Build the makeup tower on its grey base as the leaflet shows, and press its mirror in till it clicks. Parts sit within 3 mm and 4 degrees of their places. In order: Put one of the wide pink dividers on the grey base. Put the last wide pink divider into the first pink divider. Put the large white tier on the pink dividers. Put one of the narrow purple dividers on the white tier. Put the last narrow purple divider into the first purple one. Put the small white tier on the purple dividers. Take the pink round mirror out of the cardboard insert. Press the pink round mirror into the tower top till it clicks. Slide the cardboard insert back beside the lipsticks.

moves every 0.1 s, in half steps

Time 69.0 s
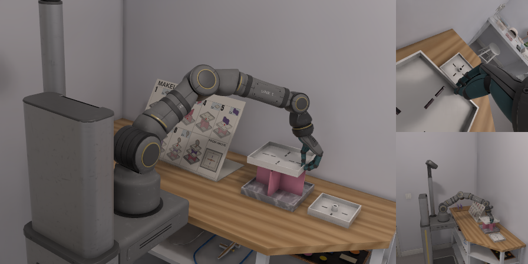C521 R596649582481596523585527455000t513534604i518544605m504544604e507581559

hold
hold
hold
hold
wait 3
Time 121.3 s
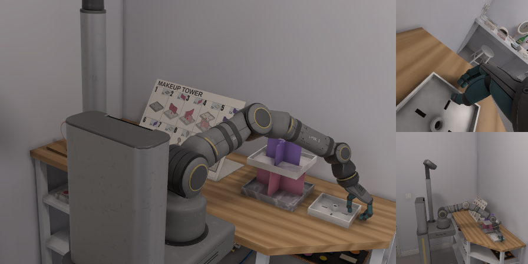C521 R635677561500597525582514445024t513520604i517557605m503557605e543600537

Rt500504500i500495500m500495500
Rt500504500i500495500m500495500
Rt500504500i500495500m500495500
Rt500504500i500495500m500494500
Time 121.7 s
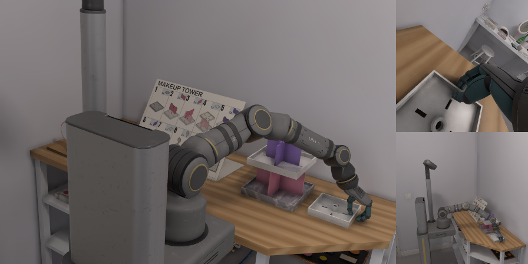C521 R635678561500597525582514445013t513525604i517551605m503551606e543601537

Rt500504500i500495500m500494500
Rt500504500i500494500m500494500
Rt500504500i500494500m500494500
Rt500504500
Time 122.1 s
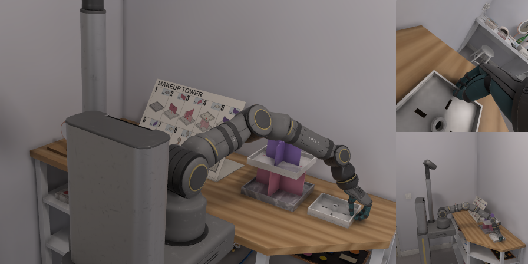C521 R635678561500597525582514445003t513529604i517545606m503544606e543601537

Rt500501500i500498499m500498499
Rt502517493i499488495m500494496
Rt504532482i498479488m501489492
Rt507541471i497474482m501486490
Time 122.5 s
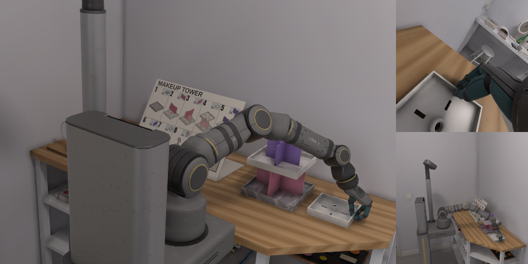C521 R635678561500597525582514445000t513530604i517540605m503542605e543601537

R500496498t506540473m502487492
R500486498t506540473i497473483m502486492
R500472500
R500456500t507540473
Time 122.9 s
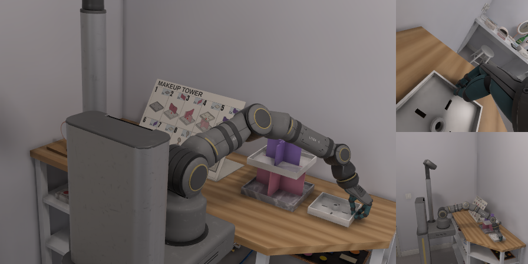C521 R635676561501597525582513445000t513531604i518541605m503542605e543599537

R500446500
R500444500
R500452500
R500468500
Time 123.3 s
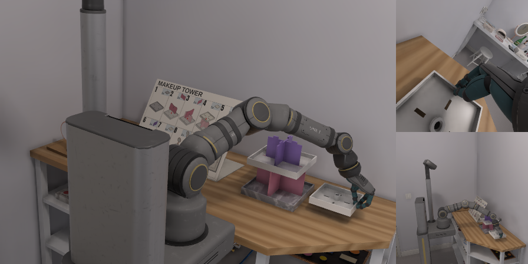C521 R635667561501597525582513445000t513531604i518541605m503542605e542595536

hold
hold
hold
R500474500500498502500
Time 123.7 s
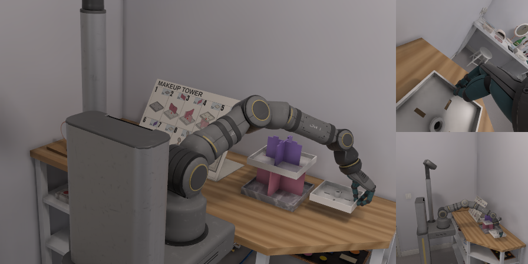C521 R635666561501597525582513445000t513531604i518541605m503542605e541594536

R500446502
R497412506
R491394513502500500500
R483384525
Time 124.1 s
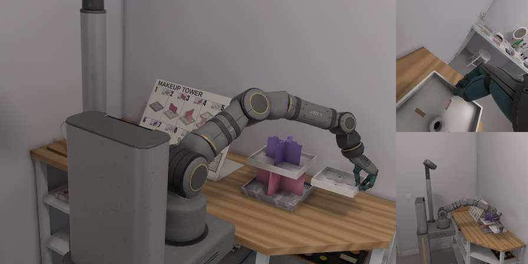C521 R634650563500597525583514445000t513531604i518541605m503541605e540589534

R474384538
R463390546502498502500
R451396552
R437406553
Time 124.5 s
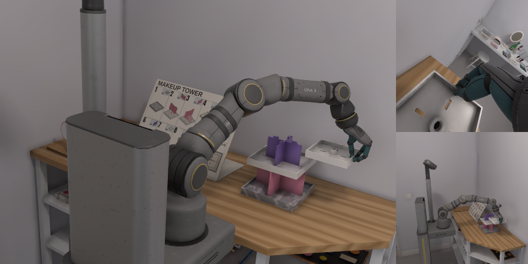C521 R627631571500597526583515446000t513531604i518541605m503542605e536583534

R424418557
R411436558502498500500
R403454561
R397478558
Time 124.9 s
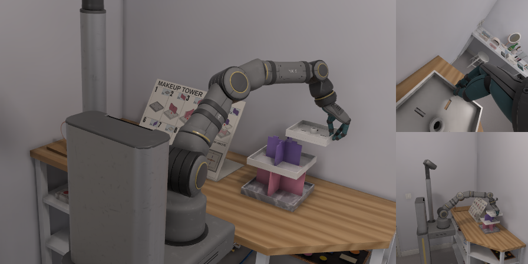C521 R611620582500596526584515447000t513531604i518541605m503541605e525576536

R398496556
R411516548
R432528536
R462536519
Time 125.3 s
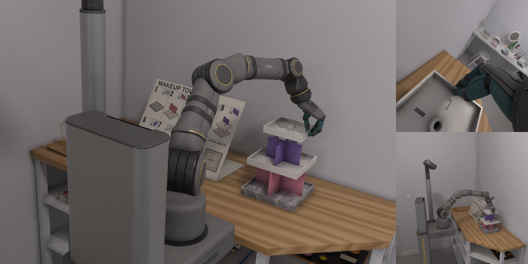C521 R596623590500596526584515447000t513531604i518541605m503541605e515572537

R484538507
R498528500
hold
hold
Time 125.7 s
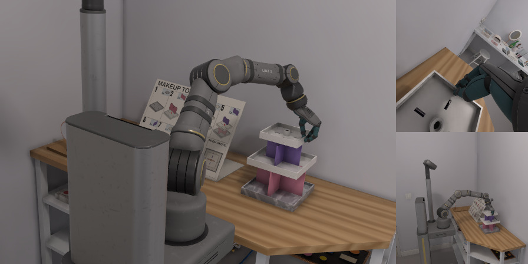C521 R595628590499597526584515447000t513531604i518541605m503541605e513572538

hold
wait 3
R500502500502498500500t506541472i497473482
R498506502502496500500
R498510502
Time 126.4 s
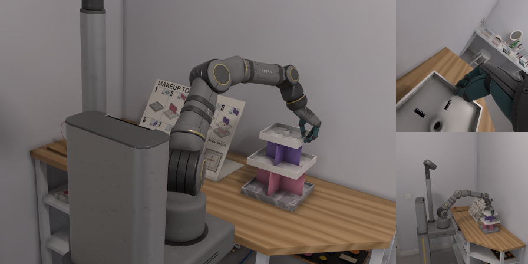C521 R595628591499596527584515448000t513531604i517540605m503541605e513572538

R498510500
R500508498
hold
hold
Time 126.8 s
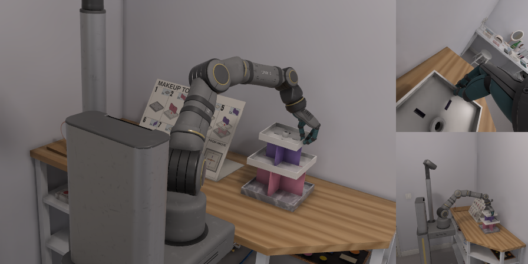C521 R595630591499596527584515449000t513531604i518541605m503541605e513572538

hold
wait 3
R502498498
hold
R502498498500502500500
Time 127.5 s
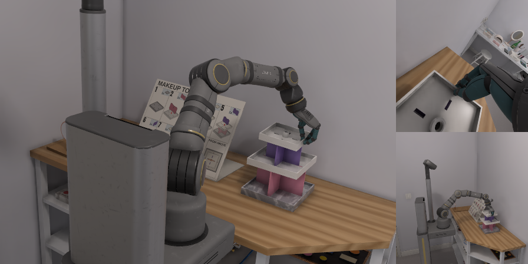C521 R595630591499596527584515449000t513531604i517540605m503541605e513572538

R502498498500504500500
hold
R502500498500504500500
hold
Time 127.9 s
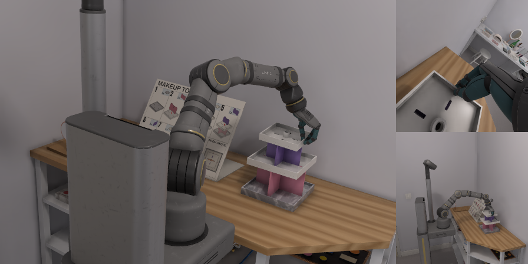C521 R595630590500596527583515447000t513531604i517540605m503541605e513572539

hold
hold
R500500498
hold
hold
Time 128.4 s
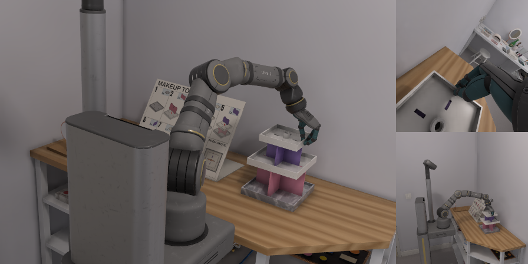C521 R595630590500596527583515446000t513531604i517540605m503541605e513573539

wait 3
R500502500t502524489i498486493m501493497
R500506500t500501500i500499500m500499500
Rt500499500i500501500m500501500
R502504498t500499500i500501500m500502500
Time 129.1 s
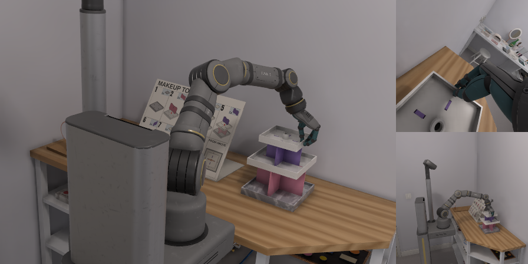C521 R595631590500596527583515446001t513528605i518542605m503542605e513573539

Rt500499499i500502499m500502499
R502500498t500499499i500503499m500503499
R500488498t500493500i500512500m500510500
R500476498t500487500i500517501m500515501
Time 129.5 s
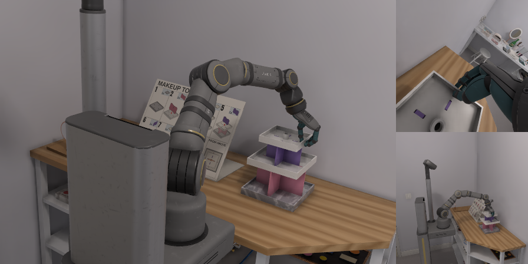C521 R595631590500596527583515446008t513526604i518546604m503547604e513573539

R500466500t500484500i500519501m500518501
R500466500t500490500i500514500m501514500
R502476500t500496500
hold
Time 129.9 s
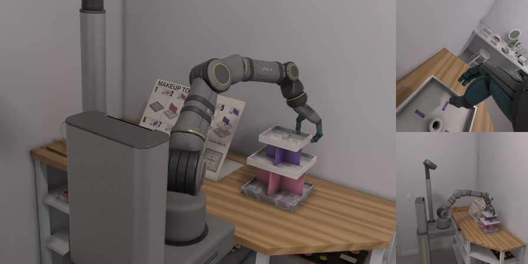C521 R595625590500596527583515446040t513512604i518565605m503565605e513572538

Rt500501500
R500500500
hold
hold
R482484499498492500500
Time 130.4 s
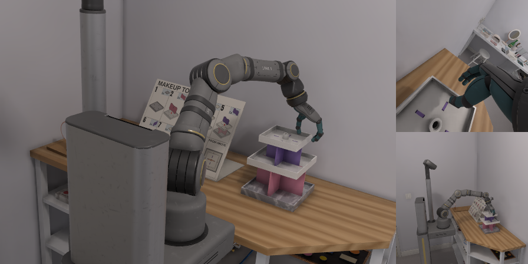C521 R595625590500596527583515446040t513513604i518566605m504566605e513572538

R459466500496486499500
R426454502496478499500
R402456504494476499500
R385462506494472499500e432452448
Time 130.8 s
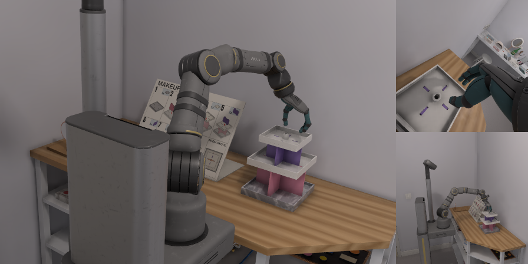C521 R581618591497597524590513457040t513513604i518566605m504566605e506565532

R377470513494470499500
R378490521494470499500
R380512530494470499500
R385536535494470499500
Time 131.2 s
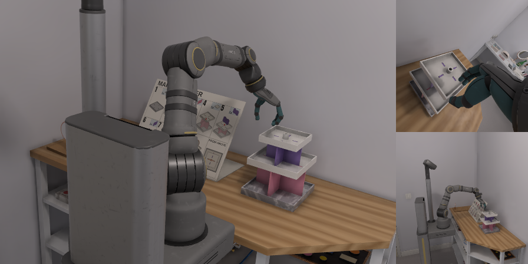C521 R559617595495598520596511475040t513513604i518566605m504566605e496559524

R392552534494470497500
R401562530494472497500
R410564525494474497500
R429556519496478499500
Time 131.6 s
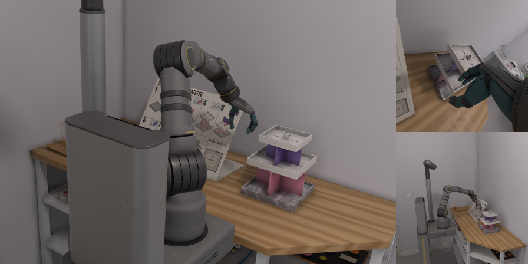C521 R541628600494599515599508491040t513513604i518566605m504566605e490558522

R451544513498484500500
R475526505
hold
hold
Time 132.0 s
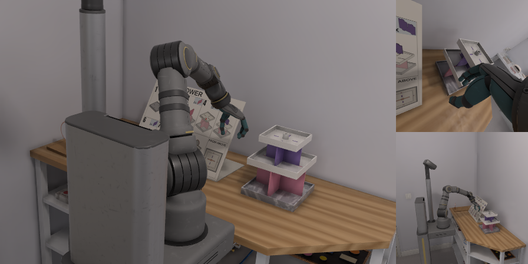C521 R536632601493599514600507497040t513513604i518566605m504566605e488559523

hold
B500501500
B501508500
B502520500
R497500504 B504535500
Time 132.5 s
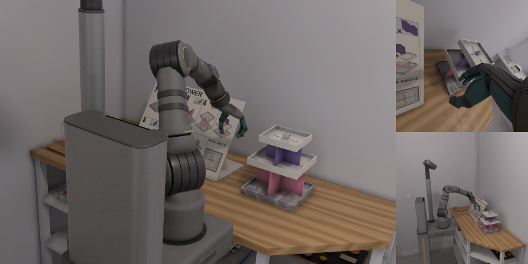C521 R534632603493599515600508496040t513513604i518566605m504566605e486559525

B505548499
B506558499
R500500502 B507563499
B507564500
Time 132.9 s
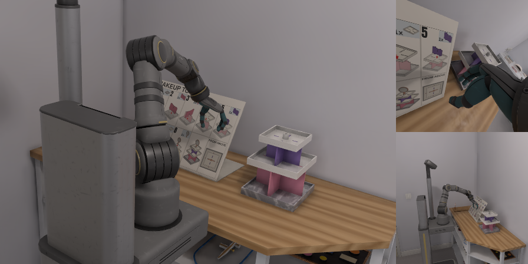C521 R517632617493599515600508496040t513513604i518566605m504566605e469559539

B507560500
B506553499
B505542499
B503529500
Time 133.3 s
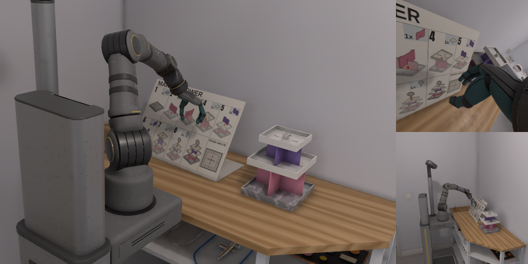C521 R500632632493599514600507496040t513513604i518566605m504566605e453559553

B501513500
hold
hold
hold
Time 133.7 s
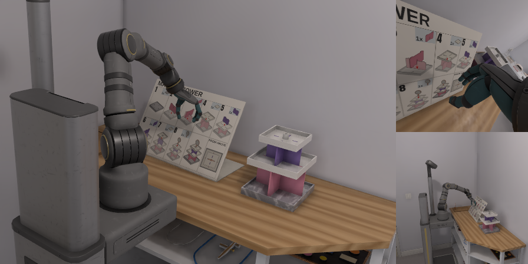C521 R499632633493599515600508496040t513513604i518566605m504566605e450559555

hold
hold
hold
R476502499500494500500
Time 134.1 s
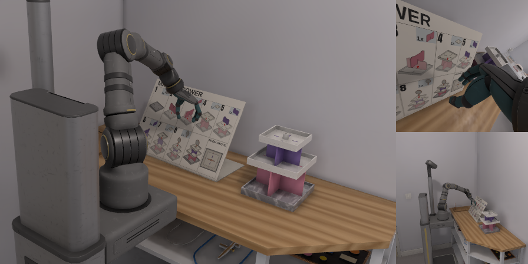C521 R498632634493599515600508496040t513513604i518566605m504566605e450559555

R447506500498486498500
R412510502496476497500
R393512504495472495500
R380512508495468495500
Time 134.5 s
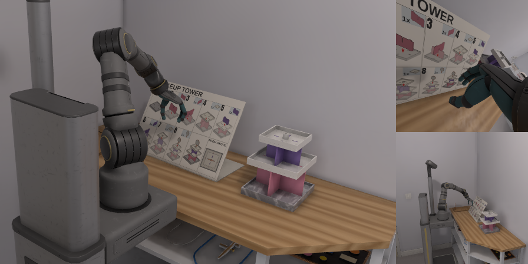C521 R482634634494599512599505510040t513513604i518566605m504566605e447558552

R375510513497468495500
R375508517497466495500
R376506519497466495500
R376506521497466495500
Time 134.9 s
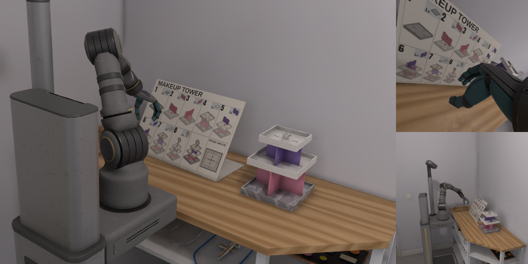C521 R459636637495600508595502531040t513513604i518566605m504566605e442558550

R375504523497468495500
R375504525497468495500
R375504527497468495500
R377506527499466494500
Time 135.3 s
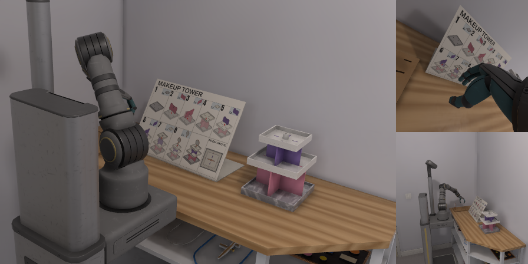C521 R436637642497600505587500549040t513513604i518566605m504566605e435562552

R378506530499466494500
R378508532499466494500
R380510532499466496500
R379516534501466496500
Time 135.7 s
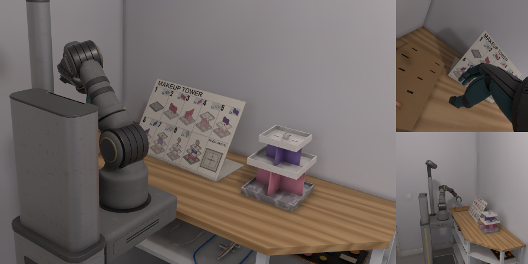C521 R414638648501600504575497566040t513513604i518566605m504566605e428569557

R382520532501466496500
R386526531501468494500
R395528529501470494500
R418528523501476496500
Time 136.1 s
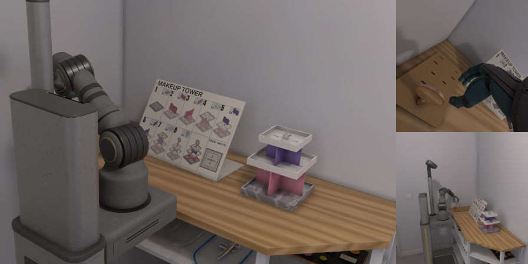C521 R394643653504600505560494579040t513513604i518566605m504566605e420580562

R442526515500482498500
R470516508
hold
hold
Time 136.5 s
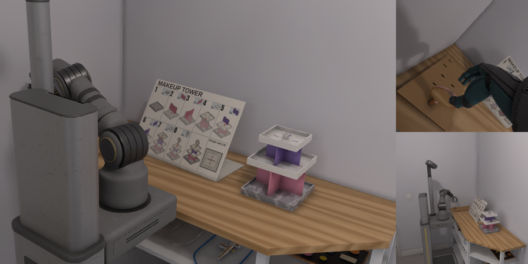C521 R388646655504600505556493583040t513513604i518566605m504566605e418587565

hold
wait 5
R504498499
hold
hold
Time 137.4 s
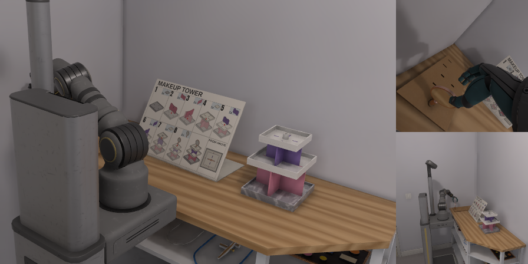C521 R388646655504600505556493583040t513513604i518566605m504566605e418587565

hold
R504520501t500503500i500498500m500498500
R504544501t500505500i500495500m500495500
R504568499
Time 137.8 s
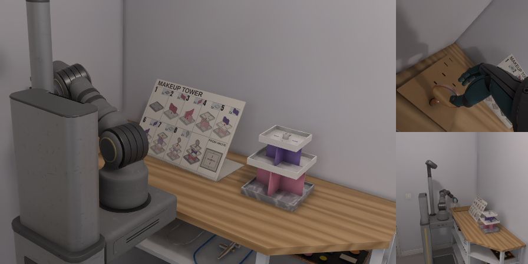C521 R388650655504600505556493583034t513516604i518563605m504563605e417588565

R502576498t500504500i500496500m500495500
R502574498t500504500i500496500m500496500
R502568498i500496500m500496500
R502552498t500503500i500496500m500496500
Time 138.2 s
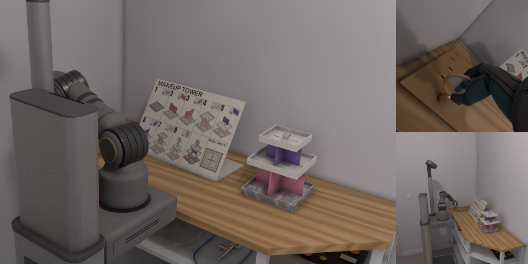C521 R388664655504600505556493583025t513520604i518558605m504558605e415593566

R502538498t500504500i500496500m500496500
R502520498i500496500m500496500
Rt500504500i500496500m500496500
Rt500504500i500496500m500496500
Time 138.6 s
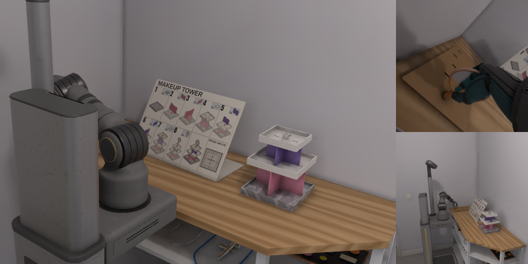C521 R388668654504600505556493583018t513523604i518554605m504554605e415595567

Rt500504500i500496500m500495500
Rt500499500i500496500m500495500
Ri500496500
Rt500506498i499498499m500500499
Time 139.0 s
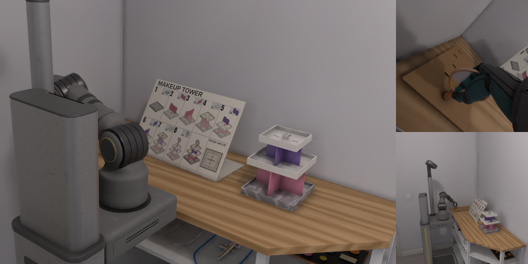C521 R388667654504600505556493583012t513524604i518549605m504548605e415595567

Rt502521493i499490495m500496497
Rt504534484i499481490m500491495
Rt506538476i499477487m500488494
Rt505535477i499478487m501488494
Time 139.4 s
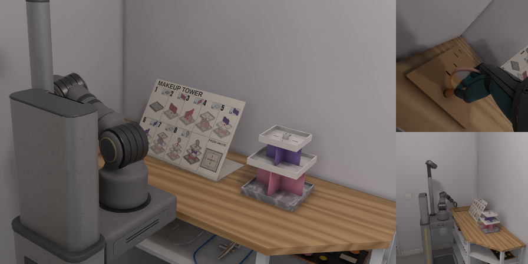C521 R388667654504600505556494583001t513532603i517545603m502546603e415595567

R502496500t506535477i500478487m501488494
R502486500
R502472500502498500500
R502454500
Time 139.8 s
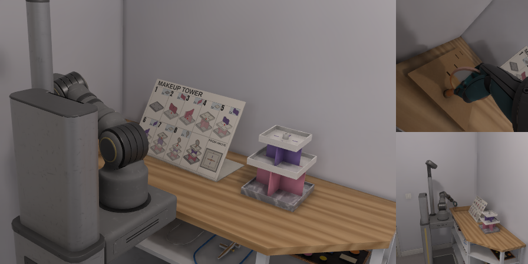C521 R388665655504600505555494583000t513532603i517545603m501545603e415594567

R502442500t505533479i499479488m503490495
R502428500t504532481i499480489m503491495
R502422500t503530482m503492495
R502430498t503529484i499482490m503492496
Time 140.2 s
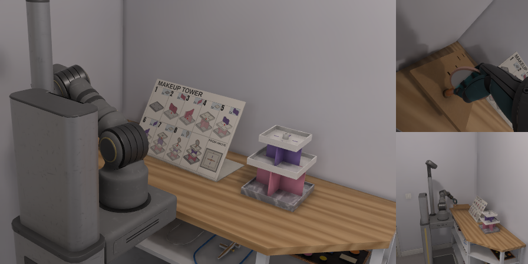C521 R388653655504600505555493583001t514532603i518545604m503545604e417589565

R502446498t502527485i499483491m502492496
R504468501t502527486m501492496
R504484501t502526486i499484491
hold
